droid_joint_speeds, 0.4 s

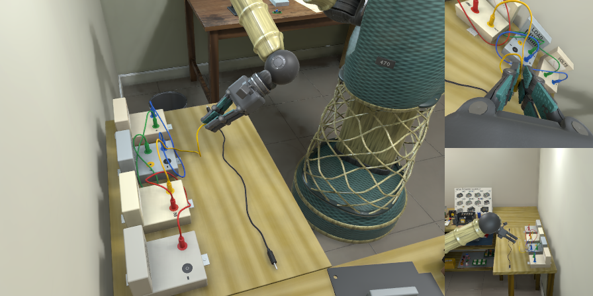R joints 127 39 45 119 56 82 95, 784 -273 116, 63 -49 -60, -35 -87 34, 11. Torso joints 497. Base. Camera 1343 184 688, -59 -44 -68, -60 80 0

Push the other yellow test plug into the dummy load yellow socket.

[-0.27, -0.22, -0.15, -0.32, -1.00, 0.39, 0.97, 1.00, 0.000, 0.000, 0.000, 0.000]
